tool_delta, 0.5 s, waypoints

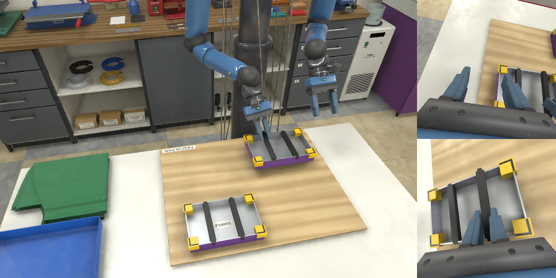R 194 747 823, 28 79 -54, -96 22 -16, 17. L 399 653 842, 14 71 -69, -98 1 -19, 60. Base. Camera 840, -1 68 74, 100 2 0

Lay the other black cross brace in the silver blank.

R497503504495501493485 L499500500499500500500 B500501500
